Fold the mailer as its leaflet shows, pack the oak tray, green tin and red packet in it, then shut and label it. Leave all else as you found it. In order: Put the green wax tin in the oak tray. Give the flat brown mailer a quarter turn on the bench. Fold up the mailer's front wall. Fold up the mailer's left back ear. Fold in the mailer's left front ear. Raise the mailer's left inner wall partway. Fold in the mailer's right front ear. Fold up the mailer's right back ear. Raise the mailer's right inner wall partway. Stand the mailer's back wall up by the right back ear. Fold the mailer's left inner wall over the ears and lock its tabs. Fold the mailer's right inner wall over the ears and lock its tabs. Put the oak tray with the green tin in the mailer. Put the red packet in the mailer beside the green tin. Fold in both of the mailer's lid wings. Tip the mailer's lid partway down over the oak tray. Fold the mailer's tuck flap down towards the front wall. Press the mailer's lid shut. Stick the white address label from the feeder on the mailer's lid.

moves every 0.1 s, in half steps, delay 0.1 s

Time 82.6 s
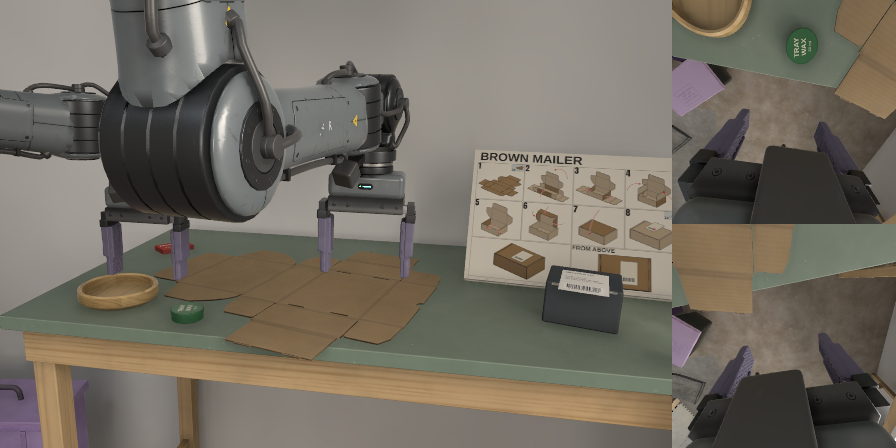C513 R512556423500600500599500483094e479507339 L432566444500600500599500484094e374501376

hold
B503498495
B511494482
B522488466
B531482451
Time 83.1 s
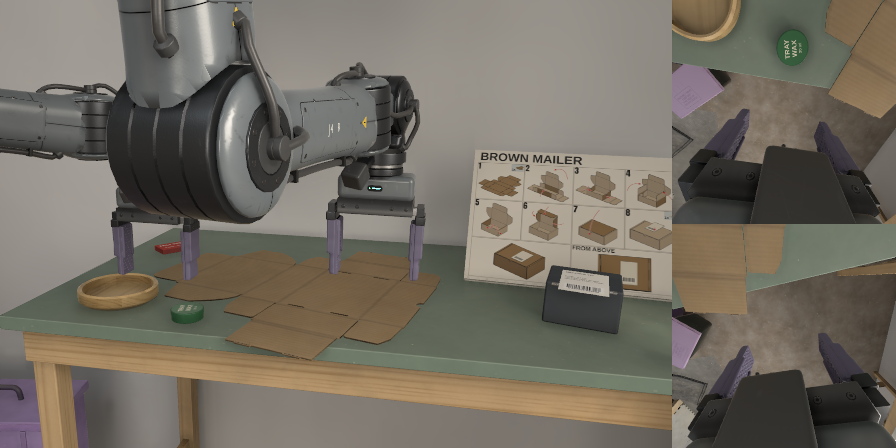C513 R517556422500600500598500480094e480507339 L438566446500600500598500480094e376501378

B537478441
B540477436
B540477437
B536479443
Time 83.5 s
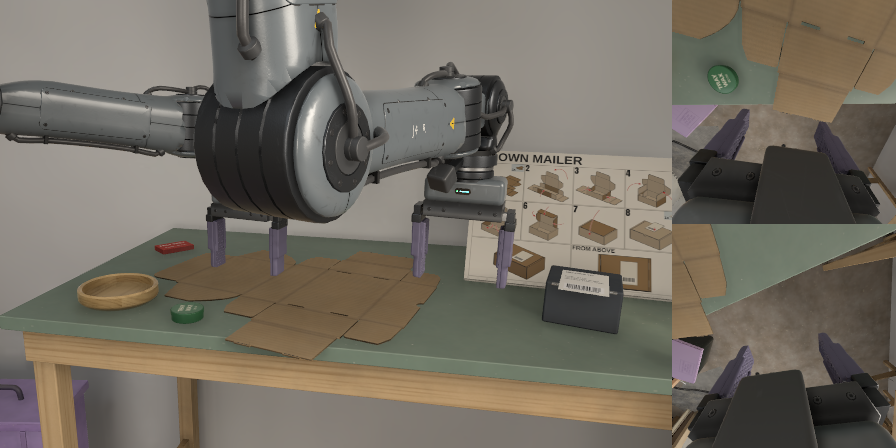C513 R545556416500600500593500462094e493507340 L472566454500600500593500462094e397501397

B529483453
B520488467
B510495484
hold
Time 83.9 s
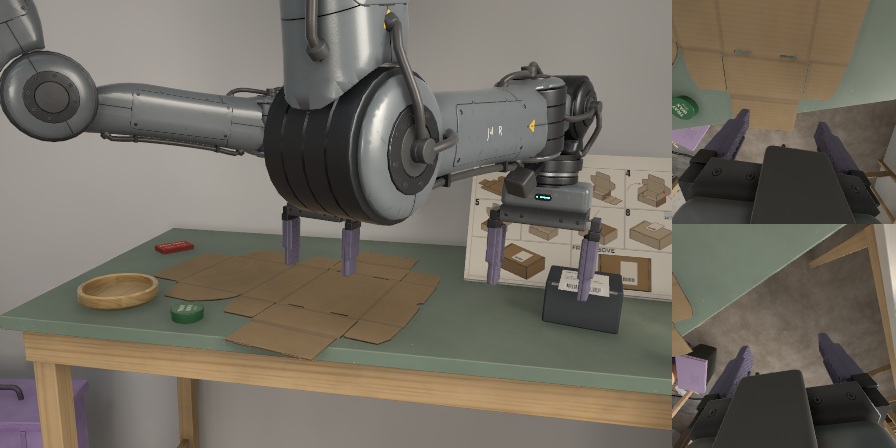C513 R565556408500600500587500450094e504507340 L497566456500600500587500451094e418501411

hold
hold
hold
hold
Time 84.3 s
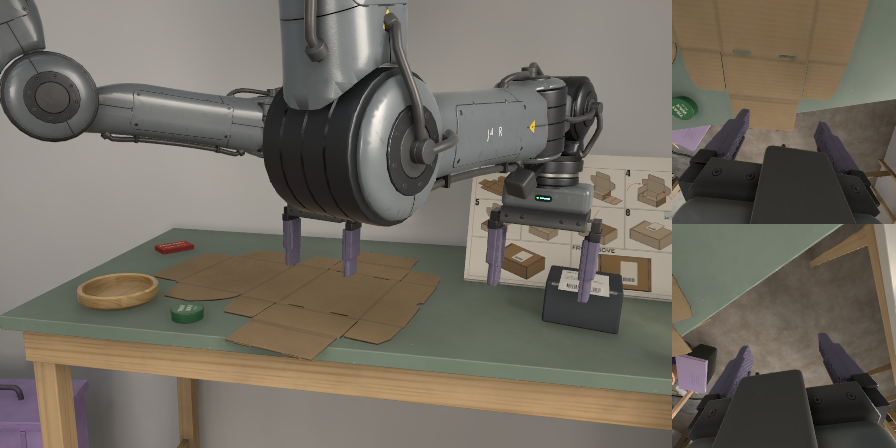C513 R564556408500600500587500451094e504507340 L496566455500600500587500451094e418501411

hold
L502498503502502499500
L510488517507504496500
L524472535516510492500
L540454553525518487500
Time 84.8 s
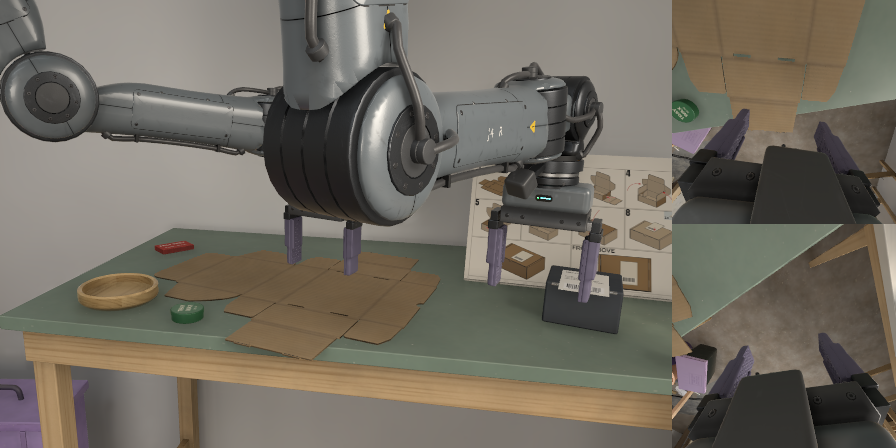C513 R564556408500600500587500451094e504507340 L497565456501600501586500450094e418501412

L553436564532524483500
L563420569539532479500e486480569
L571408562543540478500e481472584
L570402549545548477500e479466588
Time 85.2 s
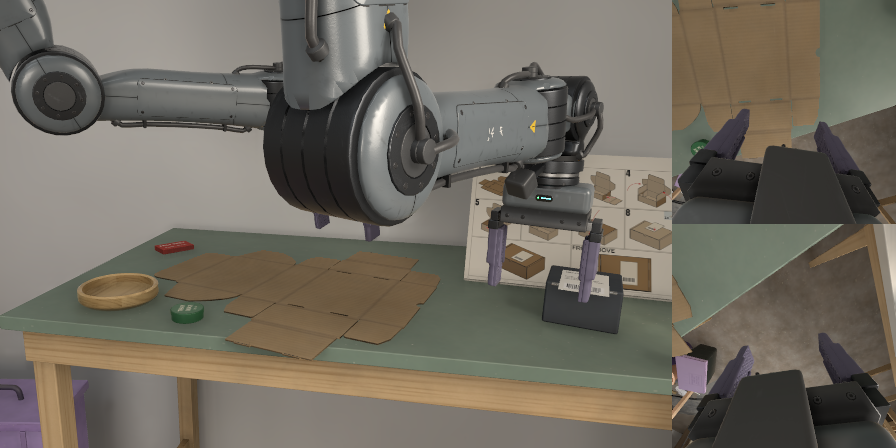C513 R564556408500600500587500451094e504507340 L507553468514597521578503437094e416498423

L566404528541554479500e474458591
L550416509538560486500e471446595
L527436490534564494500e464436595
L497464476527566502500e458428592
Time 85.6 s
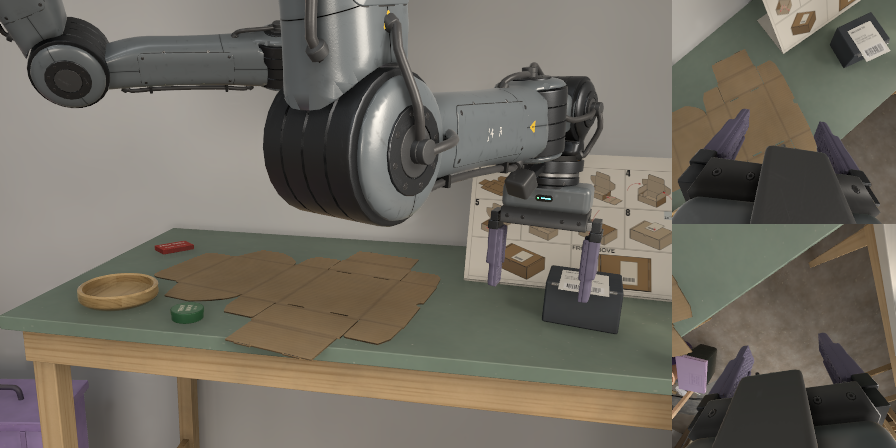C513 R564556408500600500587500451094e504507340 L522532477540582541550517415094e411488444

L462492469519564512500e453420588
L427516472509558523500e448416579
L391534480503550531500e446412568
L362544489498542539500e441412557
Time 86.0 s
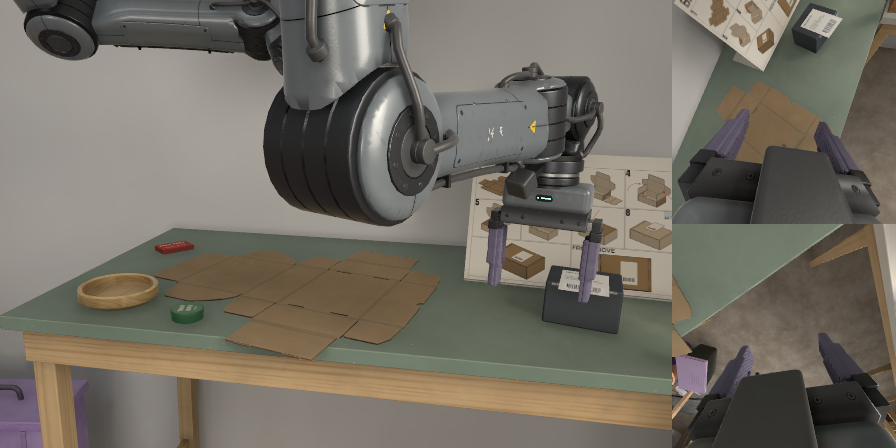C513 R564556408500600500587500451094e504507340 L518526472555577532504536407094e400471463

L339546498491532543500e441414545
L328538502488522545500e442418536
L326528503487514543500e445426525
L334518501486508542500e449436517
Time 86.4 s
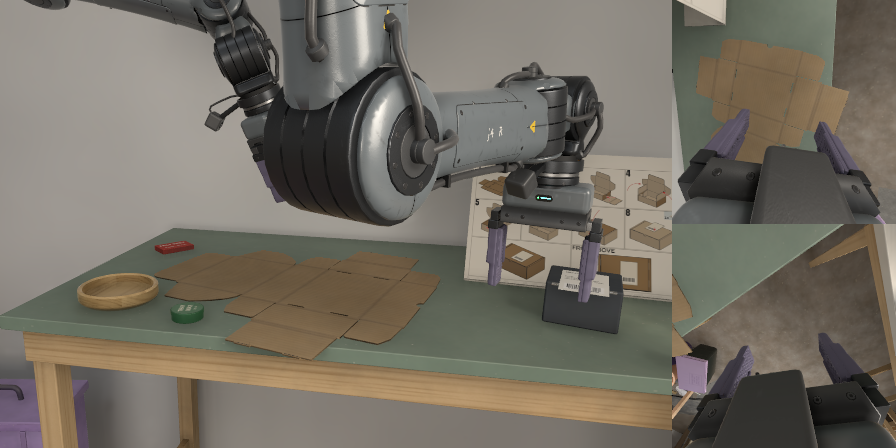C513 R564556408500600500587500451094e504507340 L481536470534593514465526410094e387452474

L350510500485502537500e457446510
L377502498488498531500e464456506
L404498496490498522500e473466502
L434498496493498516500
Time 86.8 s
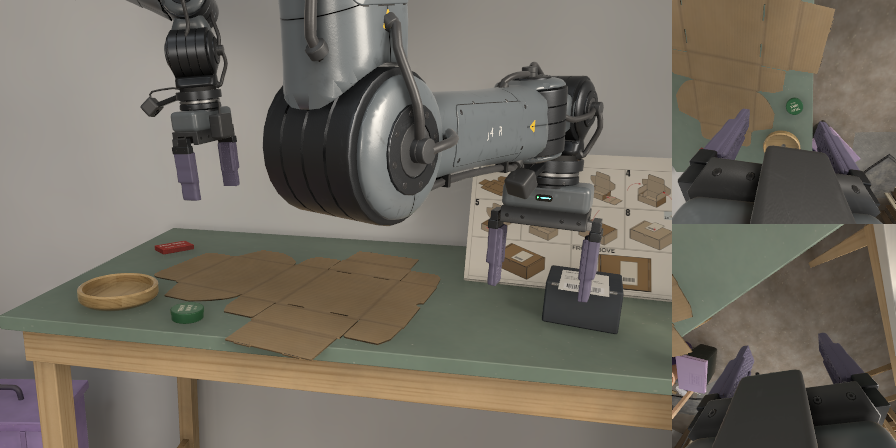C513 R564556408500600500587500451094e504507340 L451539470510599504458508410094e376440476

L467498497496498509500
hold
L500500500
hold
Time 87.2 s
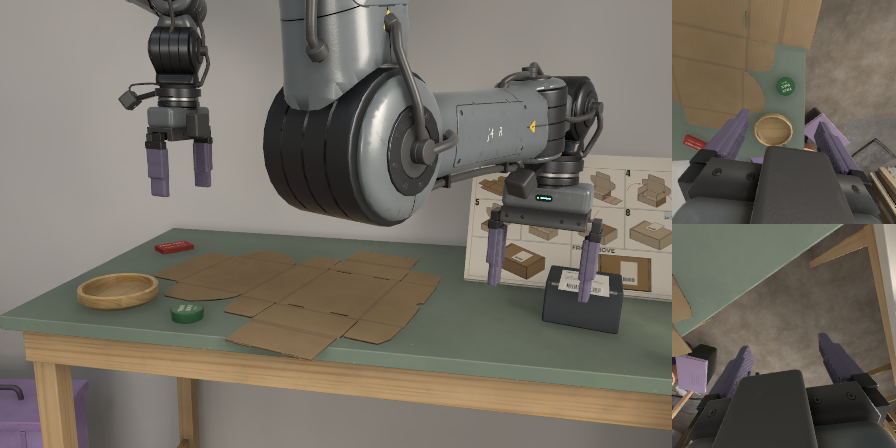C513 R564556408500600500587500451094e504507340 L439538469500600500458500409094e373438476

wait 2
R502498503501498497500
R506492513501496495500
R508486525502494492500
R512478539504492488500
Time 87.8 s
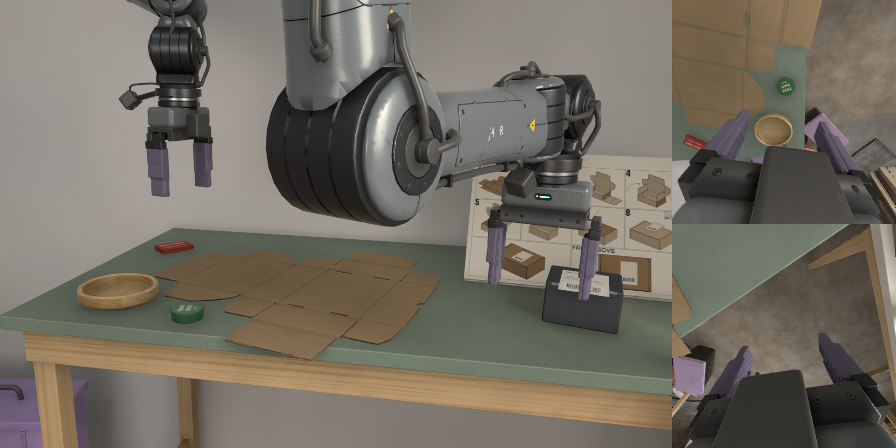C513 R564556409501600500587499451094e505507340 L439538469500600500458500409094e373438476

R516474549507488484500
R517468558508484479500
R512462565509482476500
R507460573510480475500
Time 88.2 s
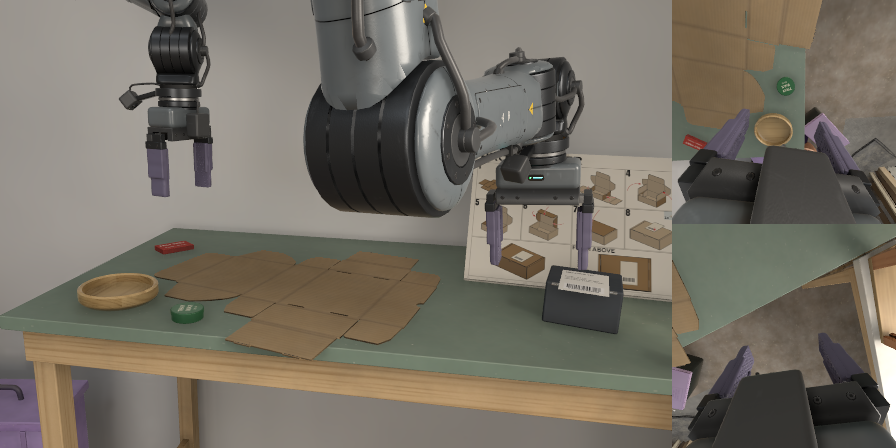C513 R567550418512599505590491458094e512506341 L439538469500600500458500409094e373438476

R500458577512476474500
R491460578514474473500
R481464577514470473500e557482501
R472470573513468476500e564476501
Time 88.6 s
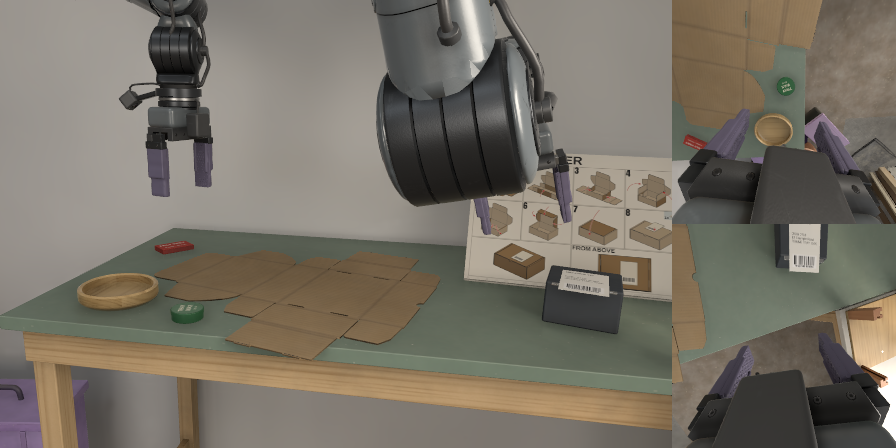C513 R568540437532593518593473475094e523503342 L440538469500600500458500409094e373438476

R464476564512466478500e564472501
R455482560514462480500e567468501
R447486558516460483500e569462505
R442482559517458490500e573452512
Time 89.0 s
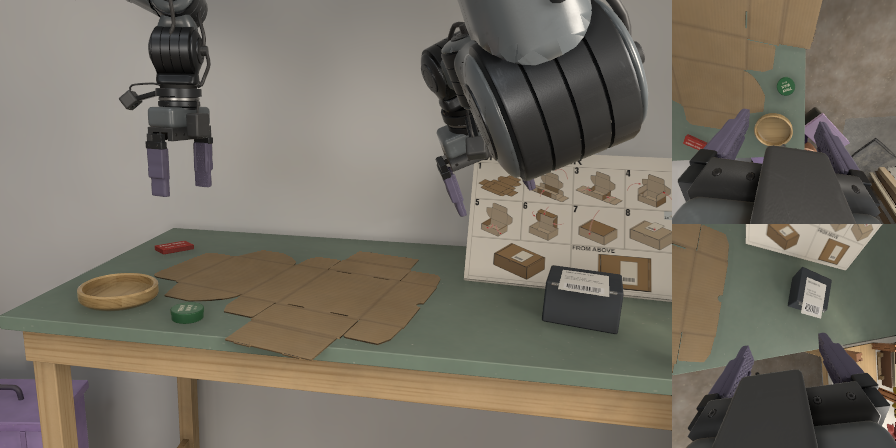C513 R560535452541583537590457496094e538497342 L439538469500600500458500409094e373438476

R435474559518456496500e575442522
R434468550516458504500e572436526
R439470535512462512500e566432528
R449474520505466516500e561428526
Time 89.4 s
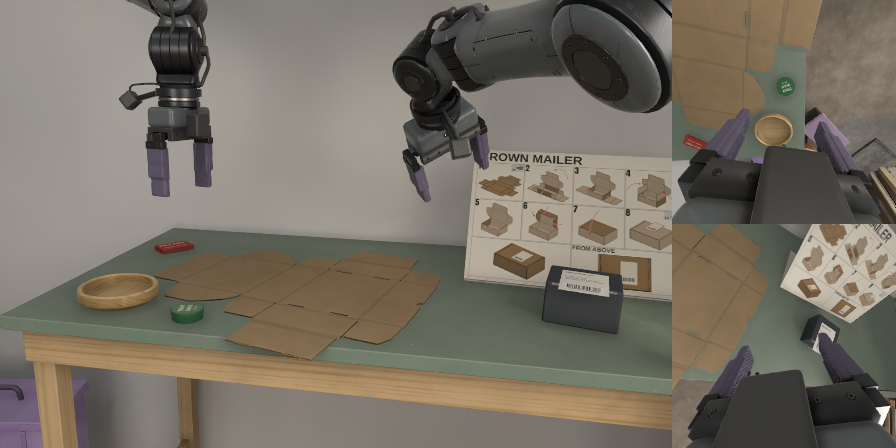C513 R546529464530575559586452518094e555484347 L439538469500600500458500409094e373438476

R458478500499470517500e556426522
R470486481491474520500e553424517
R484496463482480520500e547424511
R498498447477488519500e539426507
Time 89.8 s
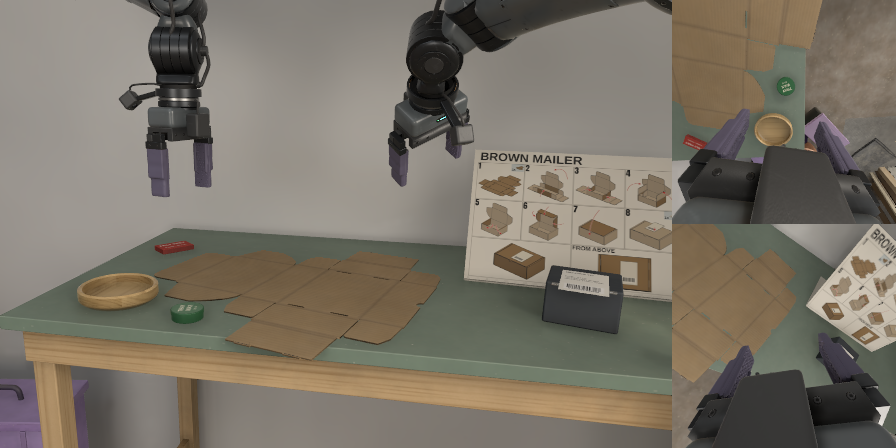C513 R537525464506578563585463538094e567468351 L439538469500600500458500409094e373438476

R510500435474496518500e536428501
R519502427470500516500e531432497
R527500422469504514500e525436494
R532496422468510513500e521440492
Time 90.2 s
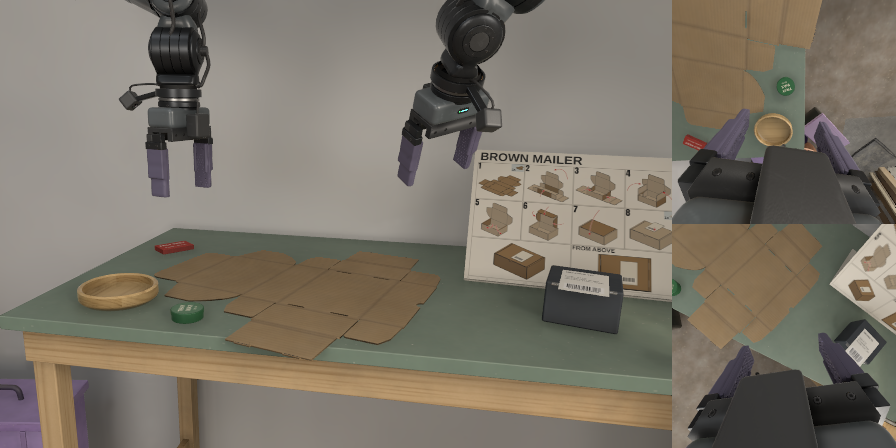C513 R538526452494587549586480546094e575452351 L439538469500600500458500409094e373438476

R532496422468512513500e517450490
R531492427471514511500e514452492
R526490432472514508500e511460491
R525488440475514506500e508468490
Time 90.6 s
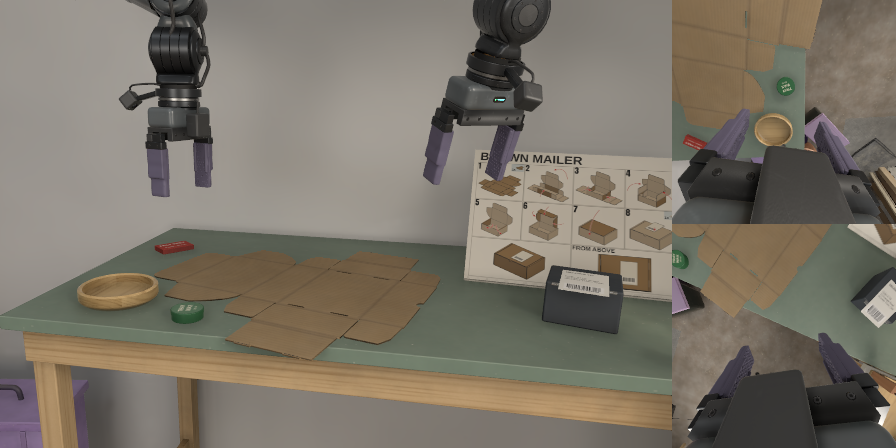C513 R546525433488596526591501541094e579440348 L439538469500600500458500409094e373438476

R519490451480514505500e506472491
R515490460484512505500e505478492
R512492469488508503500e503484493
R507496481491504501500e502488499
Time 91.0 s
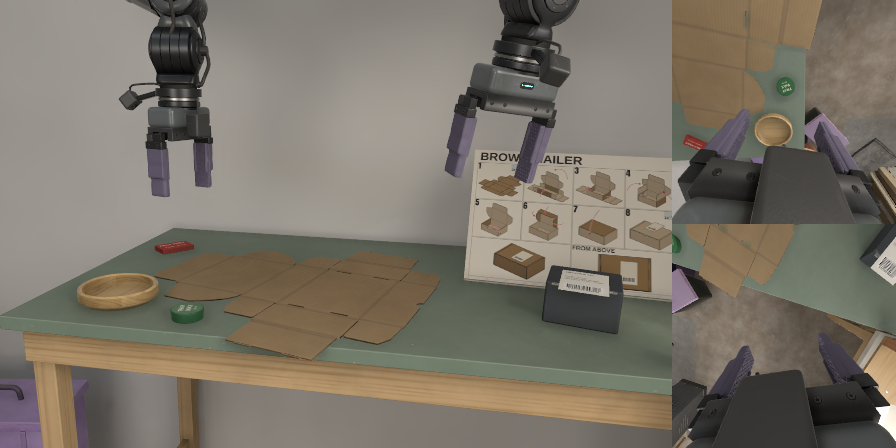C513 R550523421485598512595511530094e581434346 L440538469500600500458500409094e373438476

R503498493496502500500e500498500
R501500497e500500500
hold
hold
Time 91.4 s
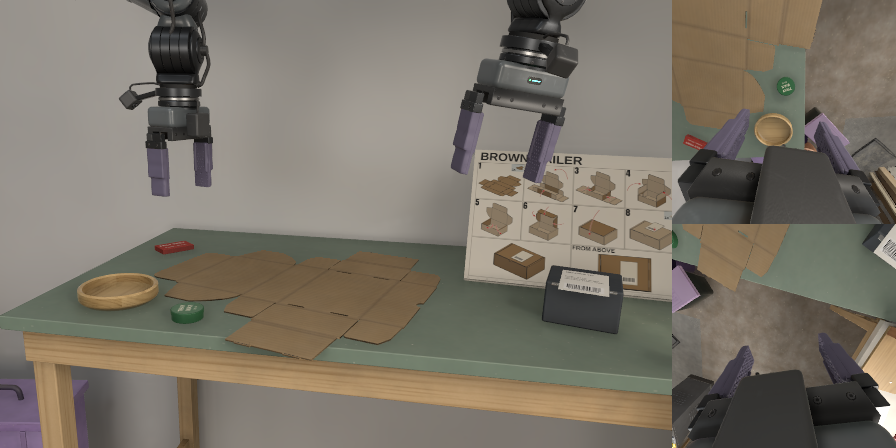C513 R551522418485599508595512527094e581433346 L439538469500600500458500409094e373438476

hold
R498502501 L500502500
R500512500e499514498 L500512500e501508502
R500526500e501526497 L500524500e501522502
R500536500e501538497 L500534500e500536500
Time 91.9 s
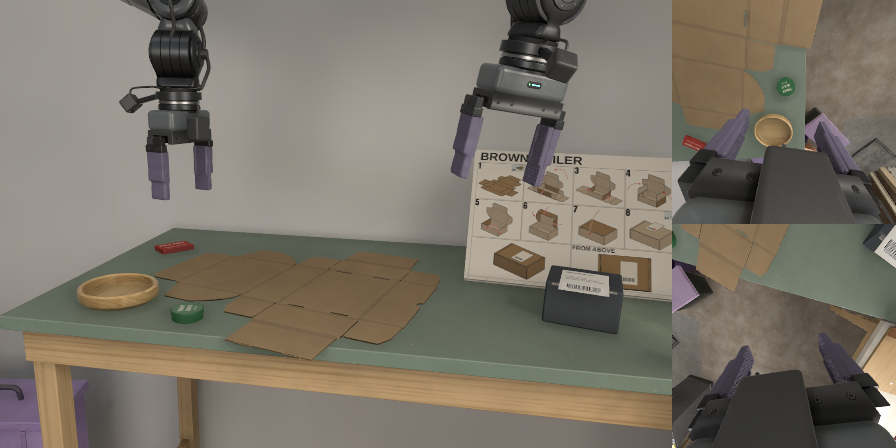C513 R551523419485599508595512527094e581434346 L439539469500600500458500409094e374438476

R500544500e500542500 L500544500e500544500
R500554500e500546500 L500554500e502550499
R500552500e500548500 L500552500e502548499
R500542500e499544498 L500542500e500542500
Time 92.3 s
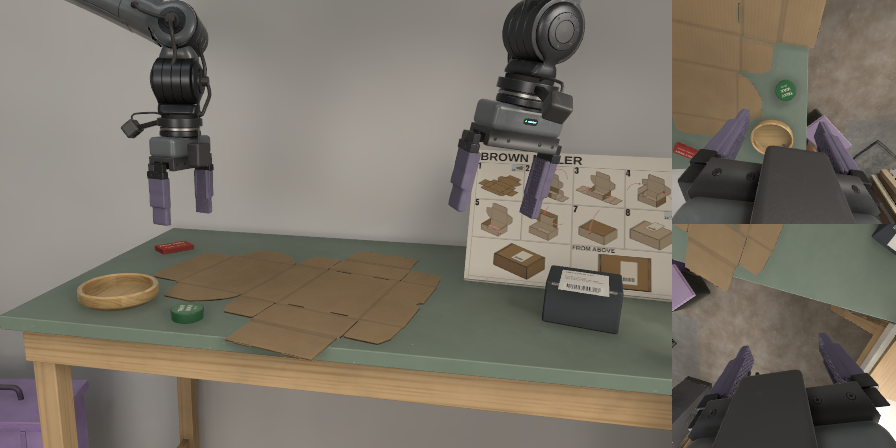C513 R551535418485599508595512527094e581443346 L439551469500600500459500409094e374448476

R501538502e499538498 L500538500e500540500
R500536500e502536499 L500538500e500538500
R500540500e502540499 L500540500e500540500
R500544500e499544498 L500544500e500544500
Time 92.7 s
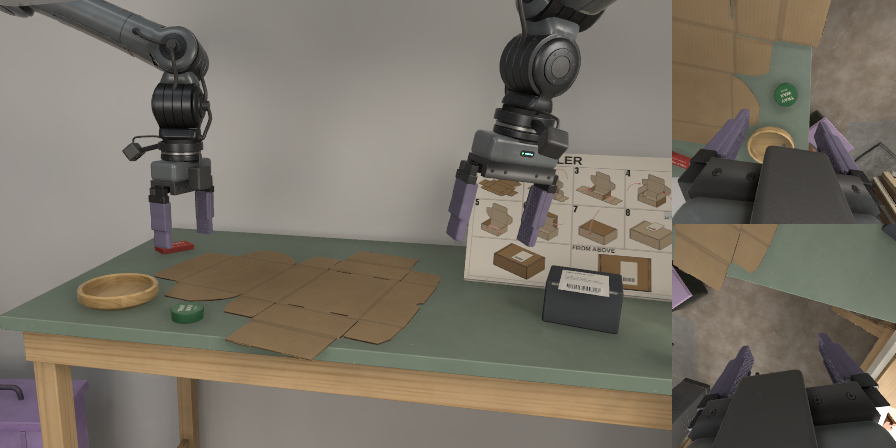C513 R551543419485599508595512527094e581453346 L439559469500600500458500409094e374457476

R500542500e499540498 L499540498e500540500
R500536500e501536497 L500536500e500536500
R500534500e501536497 L500536500e500538500
R500538500e502538499 L500538500e500540500
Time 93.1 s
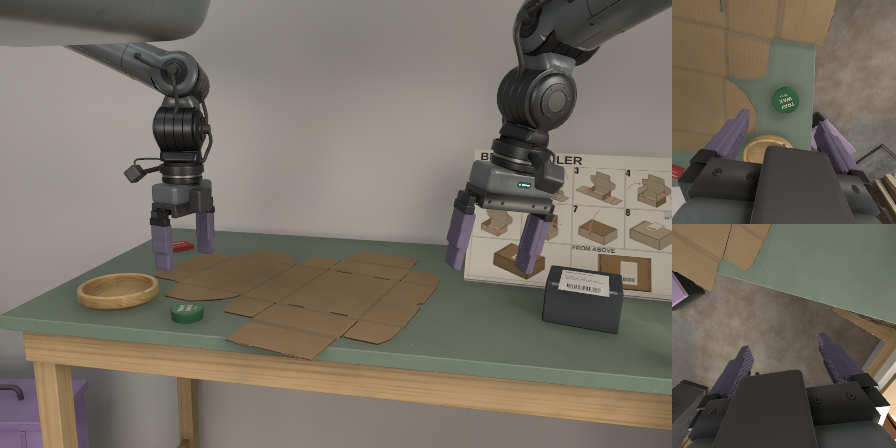C513 R551552418485599508595512527094e581462346 L439568469500600500458500409094e374466476

R500538500e502540499 L500536500e500540500
R500530500e501538497 L500530500e498536501
R500518500e501524497 L500518500e500522500
hold
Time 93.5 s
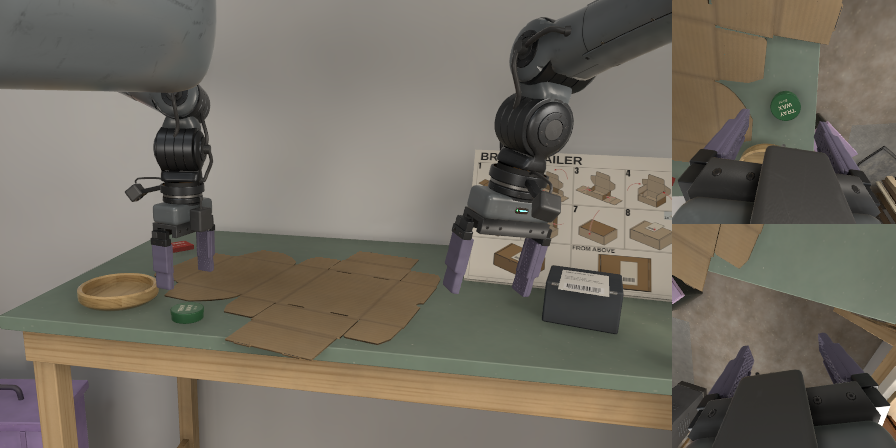C513 R551560418485599508595512527094e581470346 L439576469500600500458500409094e374475476

hold
hold
hold
hold
L501538497500500500485
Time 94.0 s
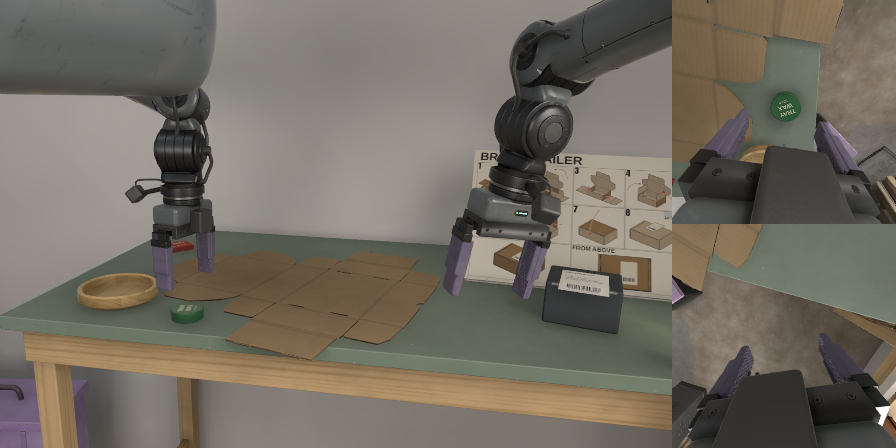C513 R551561418485599508595512527094e581471345 L439576469500600500458500409094e373476476

L500574496
L500574493498500501500
L500554496500500500460
L499532498
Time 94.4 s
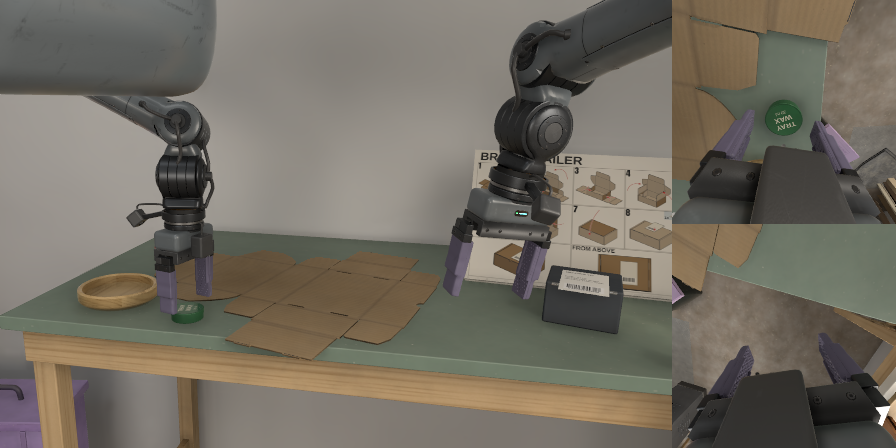C513 R551561418485599508595512527094e581471346 L440588468500600500459499409079e376482475

L499516498500500500500
hold
L498508501
L498508501500500500492
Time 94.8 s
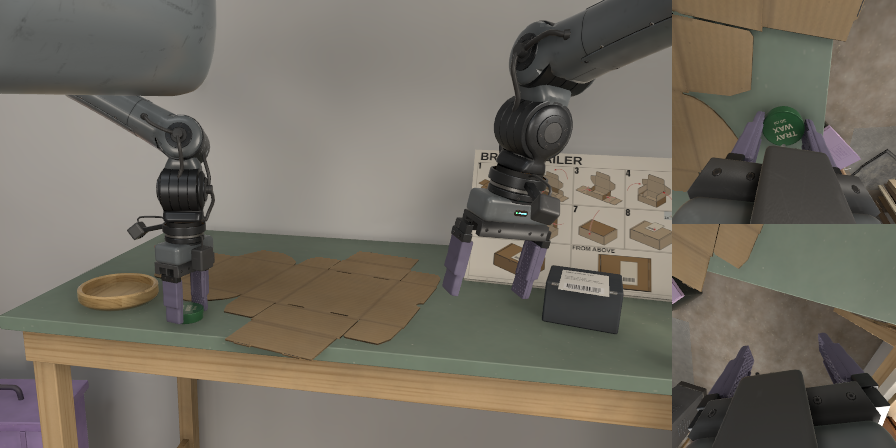C513 R551561419485599508595512527094e581471346 L439592468500600500458500409054e377484475

hold
L498500501
L497460502
L488418507e474454507
L457426526e446450500
L423460543e423464486
